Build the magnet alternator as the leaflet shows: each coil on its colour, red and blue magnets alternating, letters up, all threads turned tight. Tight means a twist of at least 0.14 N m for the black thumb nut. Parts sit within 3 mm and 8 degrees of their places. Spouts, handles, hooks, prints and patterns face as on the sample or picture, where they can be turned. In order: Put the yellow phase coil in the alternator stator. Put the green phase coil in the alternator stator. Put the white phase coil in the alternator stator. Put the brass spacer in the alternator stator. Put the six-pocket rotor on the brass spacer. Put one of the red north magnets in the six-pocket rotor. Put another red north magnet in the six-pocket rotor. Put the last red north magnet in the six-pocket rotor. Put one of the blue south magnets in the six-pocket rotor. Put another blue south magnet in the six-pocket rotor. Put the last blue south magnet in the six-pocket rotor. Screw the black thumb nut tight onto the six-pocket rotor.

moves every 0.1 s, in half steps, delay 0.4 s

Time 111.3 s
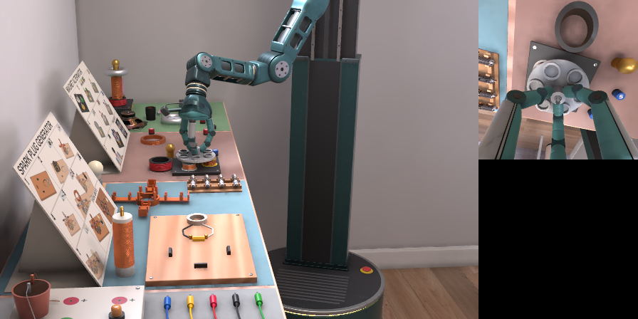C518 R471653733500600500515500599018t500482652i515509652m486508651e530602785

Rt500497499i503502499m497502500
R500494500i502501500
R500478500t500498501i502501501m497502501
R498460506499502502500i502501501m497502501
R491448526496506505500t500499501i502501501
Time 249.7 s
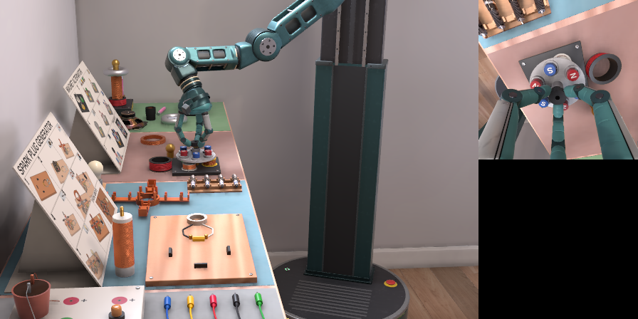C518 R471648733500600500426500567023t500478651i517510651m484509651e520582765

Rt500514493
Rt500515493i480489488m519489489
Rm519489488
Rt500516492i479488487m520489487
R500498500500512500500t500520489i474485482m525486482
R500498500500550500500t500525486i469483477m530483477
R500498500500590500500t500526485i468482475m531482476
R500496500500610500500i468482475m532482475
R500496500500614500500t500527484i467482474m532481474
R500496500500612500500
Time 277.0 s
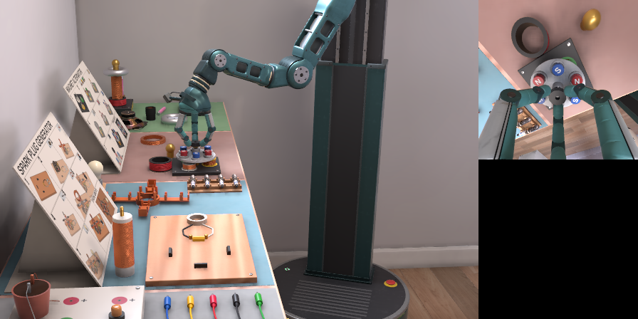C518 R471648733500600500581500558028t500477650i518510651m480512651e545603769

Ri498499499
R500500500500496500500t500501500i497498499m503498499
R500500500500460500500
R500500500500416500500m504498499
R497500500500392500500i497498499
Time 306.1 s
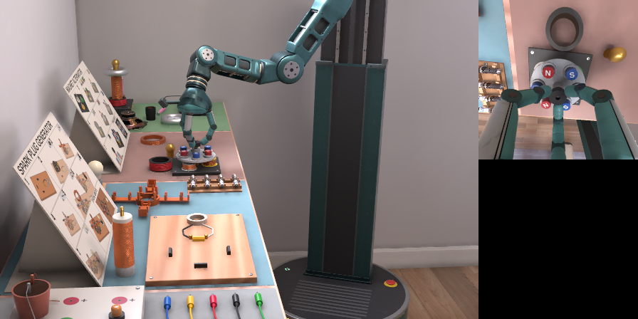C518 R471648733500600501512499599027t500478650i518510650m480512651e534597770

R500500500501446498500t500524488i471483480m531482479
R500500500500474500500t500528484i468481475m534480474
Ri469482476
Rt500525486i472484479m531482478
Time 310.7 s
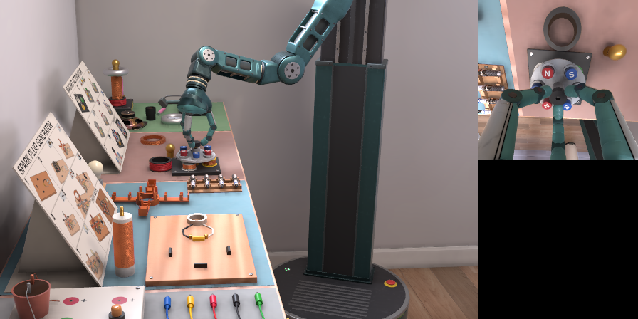C518 R471648733500600500516500599026t500479650i518510650m480512651e534597770

R499500502501440498500t500521489i473485482m529483481
R502500501501468498500t500527484i468481475m534480474
hold
Rm532481475
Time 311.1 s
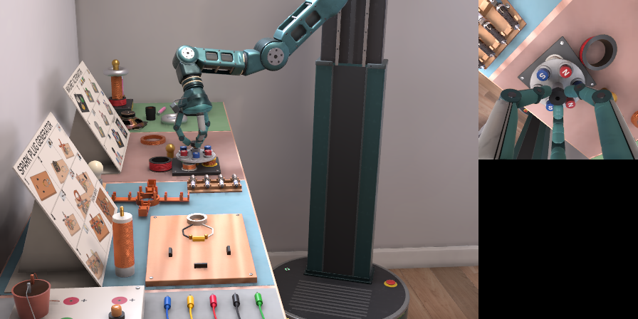C518 R471648733499600499441500580027t500478651i518510651m480512651e522585767

hold
R499500502500504500500
R499500502500538500500
R499500502502580501500
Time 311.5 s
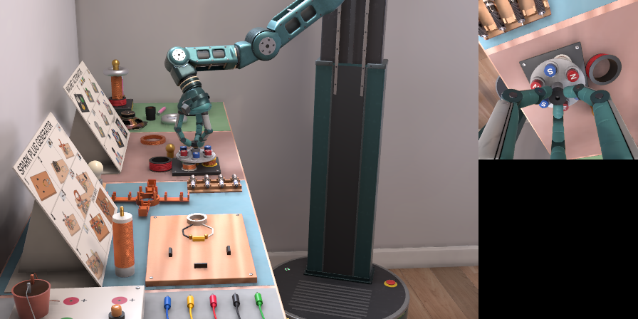C518 R471648733500600500426500567022t500480650i516509650m482510650e520581765

R499500502502606501500
R500500503499614502500
R499500502499614502500
R500500500500612500500
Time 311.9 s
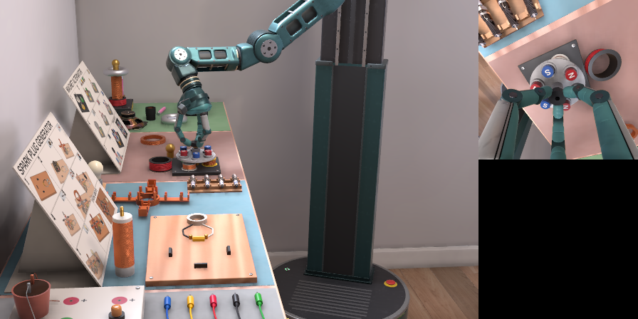C518 R471648733500600500447500585022t500480650i515509650m482510650e524587767

R500500500500612500500
R500500500499612502500
R498500499499590502500
R498498499499558502500
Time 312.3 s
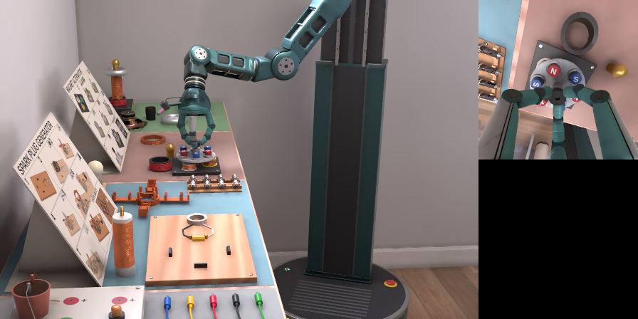C518 R471648733500600501525499597022t500480650i515509650m482510650e537599770

R497498497500530500500
hold
hold
R500500500500500500500
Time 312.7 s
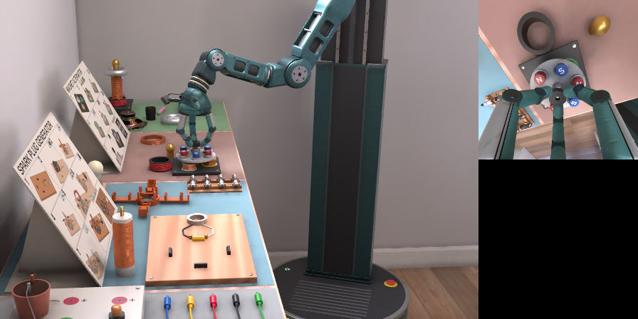C518 R471648733500600500578500563022t500480650i516509650m482510650e544603769

hold
hold
hold
R500500500500500500500
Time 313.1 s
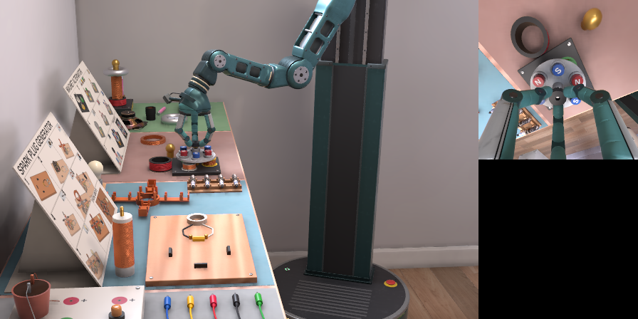C518 R471648733500600500582500558022t500480650i516509650m482510650e545604769

hold
hold
hold
hold
R500500500500500500500
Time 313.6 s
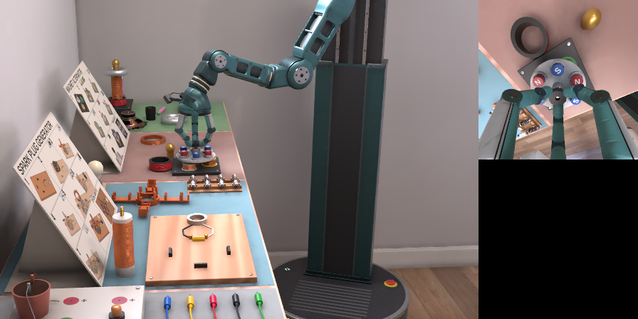C518 R471648733499600500582501558022t500480650i516509650m482510650e545604769

hold
hold
Ri470481475m532480476
Rt500517491i479487485m522486486
R498498499500498500500t500504499i494497498m506496498
Rt500499500i501500500m499500500
Rt500499500
R498500499t500499499i501500499m499500499
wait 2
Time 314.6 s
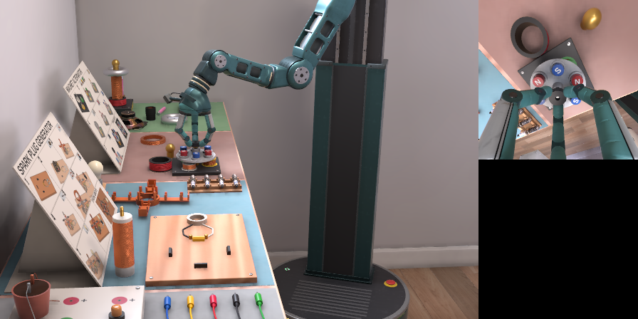C518 R471648733500600500581500558024t500480650i517510650m481511651e545604769

hold
R500500500501454498500t500495503i504503503m497502502
R500500500501408498500t500496502i501501501m500500501
R497500500500388500500t500501500i497498499m504498499
R497500500500388500500t500498501i503502501m499501501
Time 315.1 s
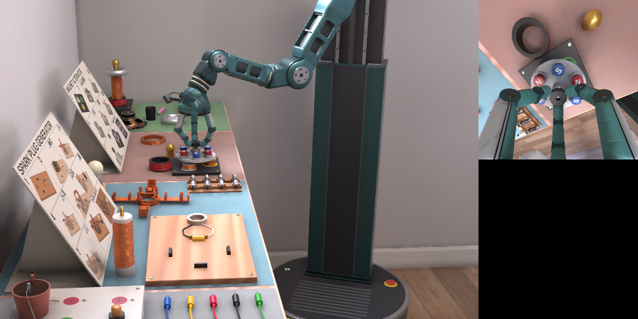C518 R471648733500600500581501558028t500478649i518511650m479512651e545604769

R498500499498386499500t500498501
R500498500498386499500
R500498500497386500500
R497500500499392502500t500502500i498499500m502499500
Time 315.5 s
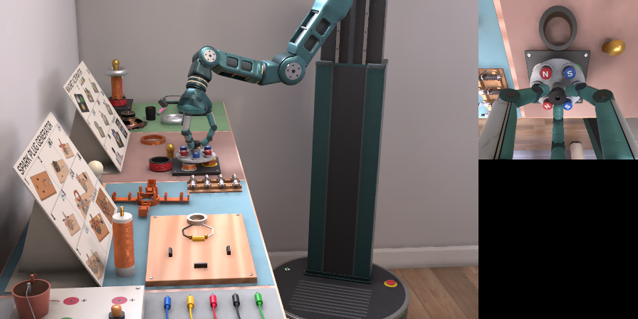C518 R471648733500600501522499597029t500476651i519511651m480512651e537599770

R500500500500418500500t500504500i496497500m505497500
R501498498500448500500t500505500
R501500498500474500500t500504500i496497500m505497500
Rt500499500i496497500m504498500
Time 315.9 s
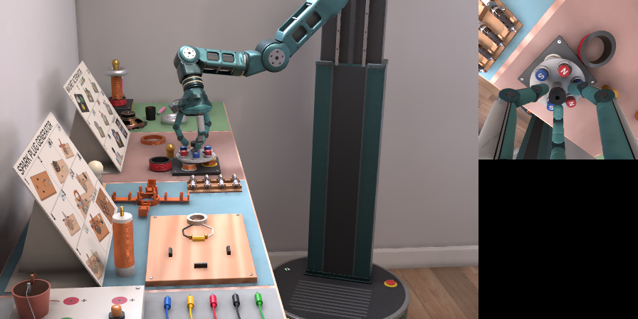C518 R471648733499600500445500583036t500474652i523513653m477513653e524587767

Rt500509496i489494495m512493494
Rt500516493i482489489m520488488
R500500500t500517492i481489488m521488487
Rt500519491i478487486m523486485
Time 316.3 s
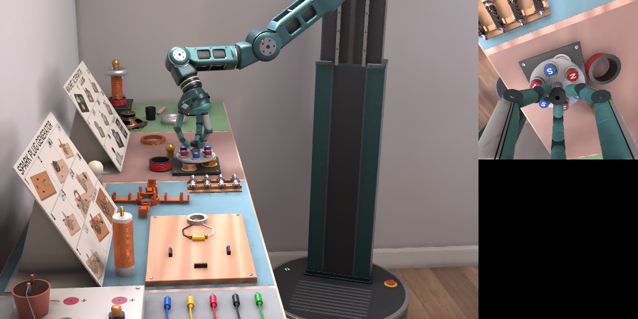C518 R471648733500600500426500567027t500477653i518511653m481511653e520582765

R500498500500524500500t500522489i475485483m527484482
R499498502500568500500
R499498502500600500500m527484481
R500498500500612500500t500523488i474485482m529483480
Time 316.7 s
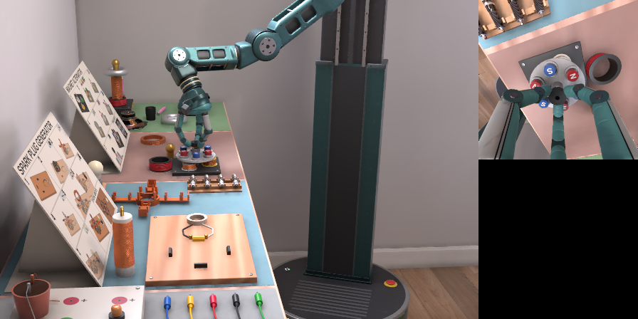C518 R471649733500600500426500567023t500479652i517510652m483510652e520582765

R500498500500614500500t500525486i470483478m532481476
R500498500499614502500t500528483i467481474m535480472
R500498500500612503500t500529482i466480472m536479470
R498498499502612501500
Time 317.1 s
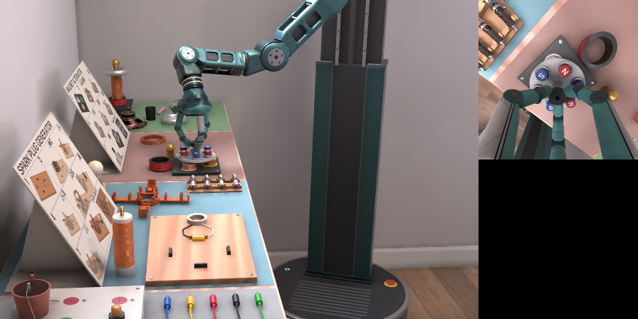C518 R471649733500600500479500598023t500479652i516509651m483510652e530593770

R498498499499596502500
R498498499499568502500
R498496499499538502500
R497496497500516500500
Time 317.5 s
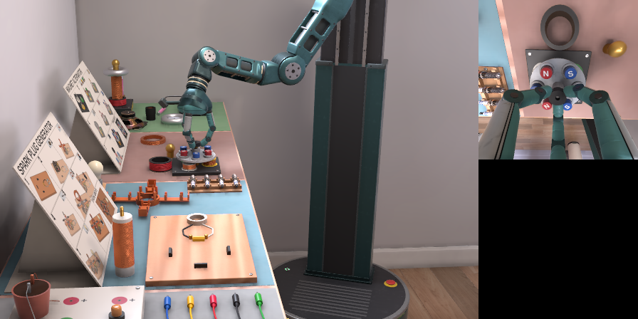C518 R471649733500600501557499582022t500480651i516509651m483510652e542602770

hold
hold
R500500500500500500500
hold
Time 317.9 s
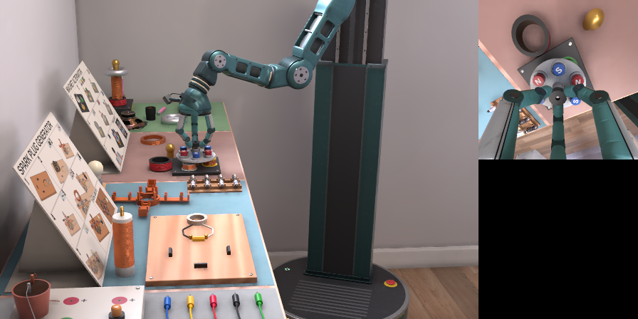C518 R471649733500600500581500559022t500480651i516509651m483510652e545604769

hold
hold
R500500500500500500500
hold
hold
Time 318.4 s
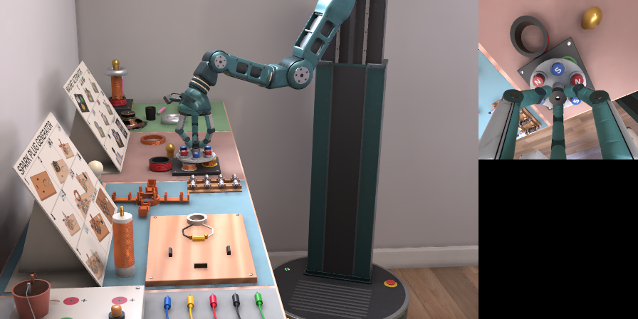C518 R471649733500600500582500558022t500480651i516509651m483510652e545604769

hold
Rt500527484i467481474m535479471
Rt500514494i483490490m519489489
R498496499t500499500i499500500m501500500
R496496499501496498500i501500500m499500500
Rt500499500i501501500m499501500
Rt500498499i501501499m500500499
Rt500497500i502501500m500500499
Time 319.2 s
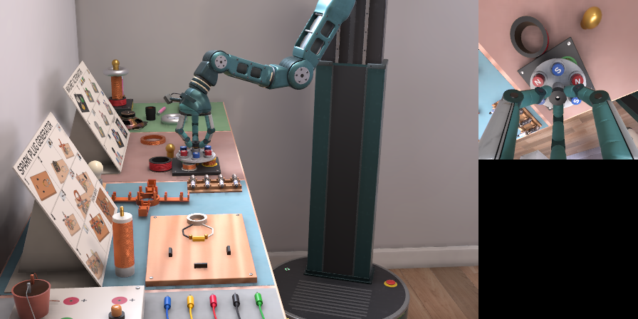C518 R471649733499600500582501557024t500479651i517510652m482510652e545604769

Ri502501500m499500499
Rt500499500i502501500
Rm500500499
hold
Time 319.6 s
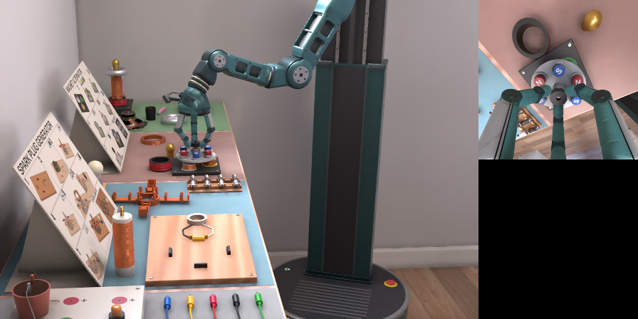C518 R470648733500600500581500559030t500477651i519511652m479512653e544603769

hold
R503500500500492500500t500501500i499500500m501499500
R503500500500456500500
R502502501500414500500t500500501i501501500m499501500
R499500502500392500500t500498501
R497498500498386499500i503501501
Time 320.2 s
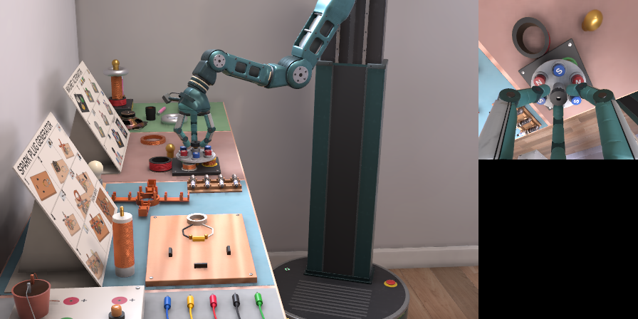C518 R471648733500600500580500560032t500476651i521512652m478512652e544603769

R497498500498386499500t500498501m499501501
R497500500500386500500
R498500499500388500500
R498498499498392499500t500502500i498499500m502499500
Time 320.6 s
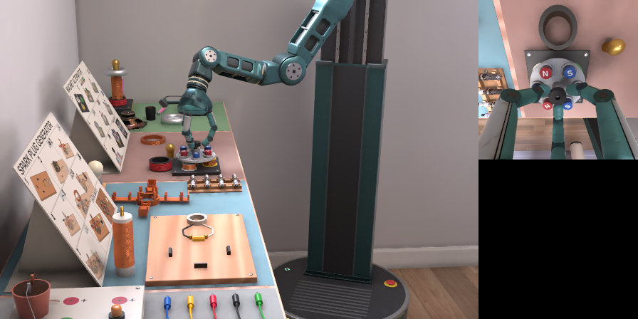C518 R471648733500600501522499598034t500475652i522512652m478513652e537599770

R501498498498416499500t500505500i496498500m505497500
R501498498498446499500t500505500
R502500501500476500500t500505500i496497500m505497500
R502498501500492500500t500500499i496497500m504497500
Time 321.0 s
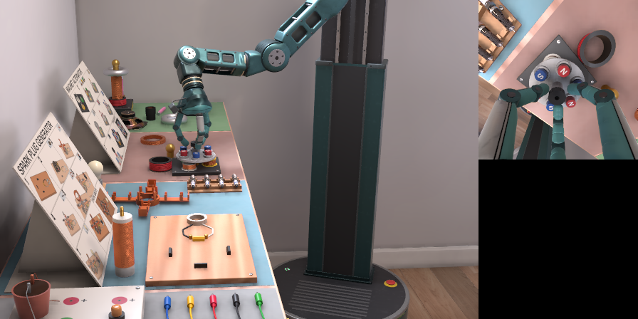C518 R471648733500600500445500583035t500474653i523513652m477513653e524587767

Rt500510496i489494495m512493494
Rt500518491i480488487m521488486
R500500500500508500500t500521490i476486484m524486484
R497500500502546501500i478487486m522487486
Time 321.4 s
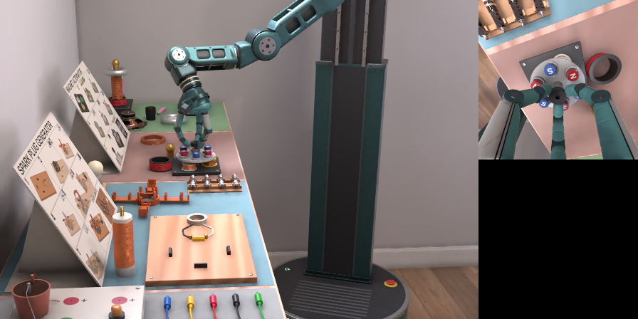C518 R471648733500600500426500567026t500478653i518511653m481511653e520581765

R499498502502588501500i478487485m523486485
R499498502500610503500t500522489i476486484m525485483
R499498502499614502500t500524486i472484480m529483479
R499498502499614502500t500527484i470482477m532481476
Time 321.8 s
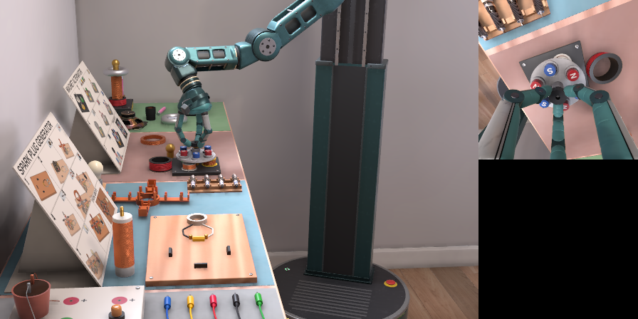C518 R471648733500600500435500576022t500480652i516509651m483510652e522584766

R499498502500614500500t500528483i468481475m533481474
R499498502500614500500
R500498500500608503500t500528483i467481474m534480473
R498498499500582503500t500523487i473484480m529483479
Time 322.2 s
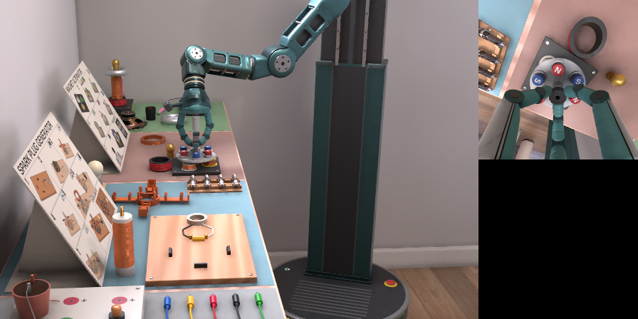C518 R471648733500600500509500600022t500480651i516509651m483510652e535598770

R497498500499554502500
R500500500500496500500t500526485i469482476m532481475
hold
Ri469482477
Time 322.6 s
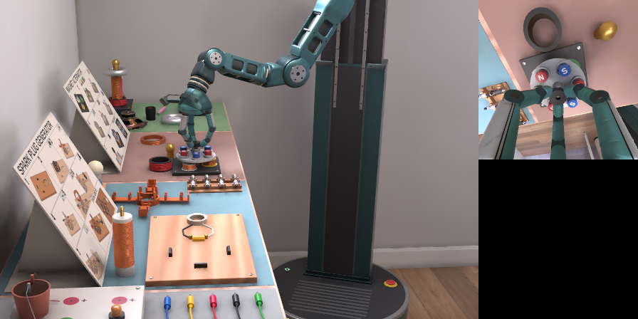C518 R471649733500600500573500568022t500480651i517510651m483510652e544603770

hold
hold
Rt500522488i473484481m528483480
R499500502500500500500t500510496i488493494m513492494
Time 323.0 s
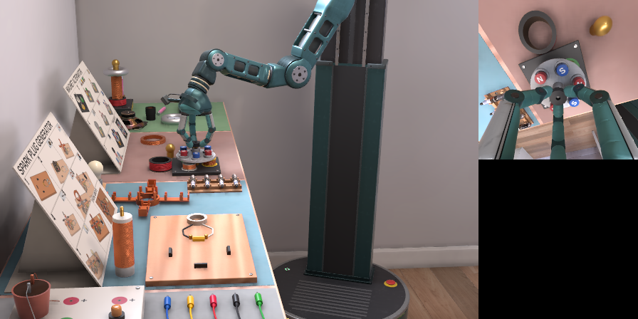C518 R471649733500600500571500570022t500481651i516509651m483510652e544603770

R499500502500498500500t500499500i500500501m500500501
R500500500500492500500t500499500i501500500m499500500
R502502501501458498500t500498500i501501500m499501500
R502502501501422498500t500498499i501501499m499501499
R500502500500402500500t500498499i502501499m498501499
R500500500498398499500t500498499i502501499m498501499
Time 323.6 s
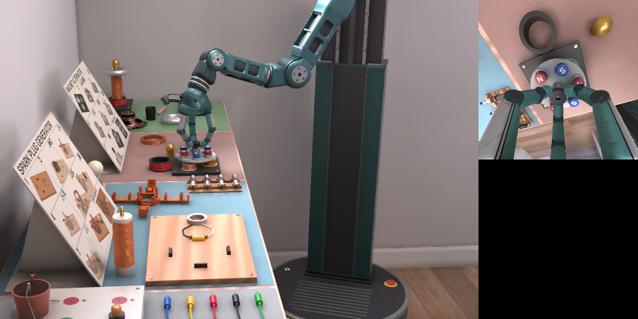C518 R471648733500600500570500571025t500479652i518510652m481511653e544603770

R500498500498396499500t500499500i502501500
R498498499500396500500t500499501i502501501m498501501
R498500499500398500500t500499501i502501501
R498500499498402499500t500500501i500500501m501500501
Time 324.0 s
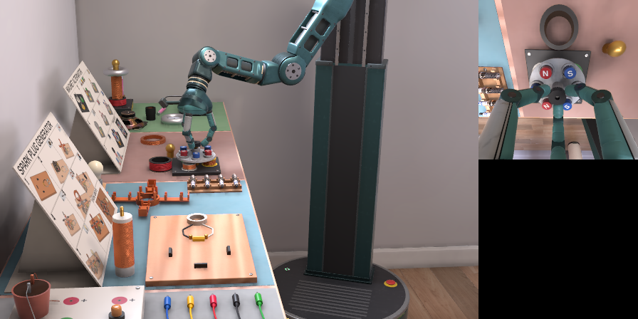C518 R471649733500600501522499598029t500476651i519511651m480512652e536598771

R500498500498424499500t500503501i497498501m504498500
R502496501500450500500
R502498501500476500500t500505500i496498500m505497500
R502500501500492500500t500505500i499499500m504498500
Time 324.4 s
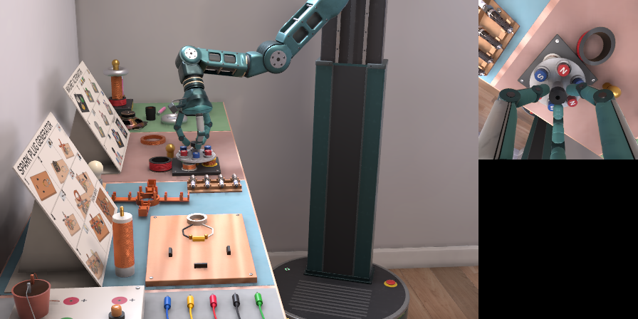C518 R471649733500600501450499586034t500475652i521512652m478513652e524587767

R502500501t500510496i488493494m511494495
Rt500516492i479488488m518489489
R499500502500508500500t500518490i475486485m521488486
R499500502502546501500t500516492i478487487m519489489
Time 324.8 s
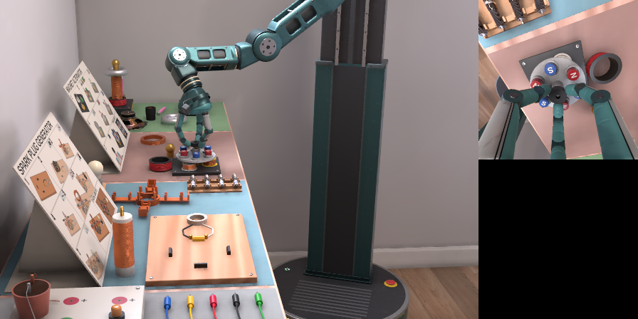C518 R471648733500600500425500566027t500478653i519511653m482510653e520582765

R499500502502588501500t500516492i478487487m519489489
R500498503500610500500t500520489i474485483m523487484
R498498499500482500500t500524487i472484481m524487483
R498500499m523487484
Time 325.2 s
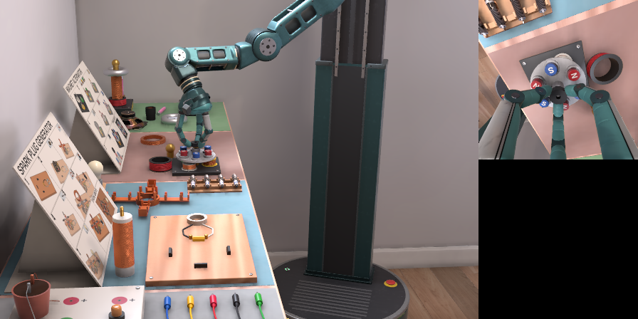C518 R471649733500600500429500570023t500479652i518510652m484509651e522585766

hold
Rt500523488
hold
R500498500500502500500t500527485i468481476m529483479
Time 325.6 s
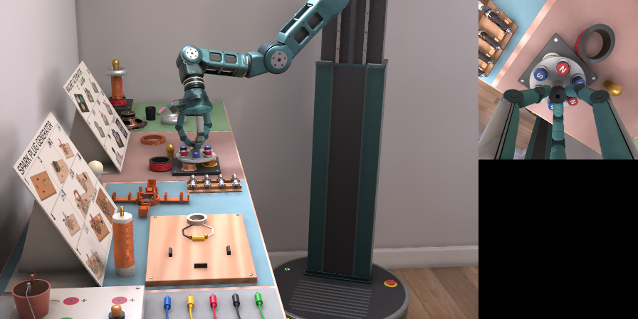C518 R471648733500600501446499584022t500479652i518510652m485509651e524587767

R500500500500518500500t500531481i464478471m532481474
R500500500500536500500
R500498500499546502500i464478471
R500498500500548500500i465478471
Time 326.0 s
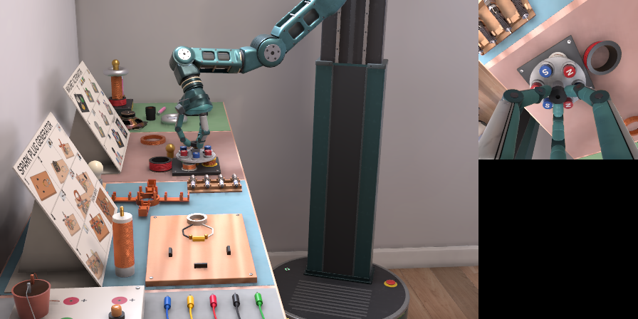C518 R471649733500600501442499582022t500479652i517510652m485509651e524587767

R499498502500548500500
R499498502500546500500
R499498502500532500500i465478471
Ri464478470
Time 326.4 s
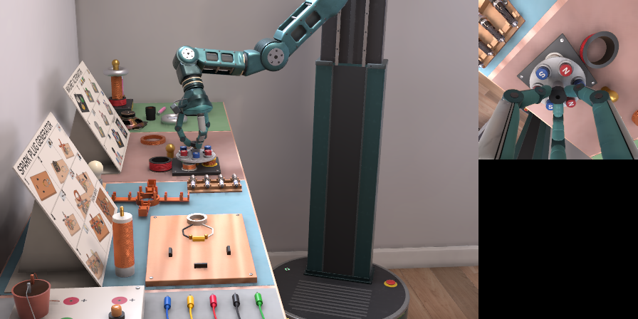C518 R471649733500600501465499594022t500479652i517510652m485509651e529592769

Ri464478471m530482476
Ri465478470
R498500499500500500500i465477470m529483476
Ri465477470
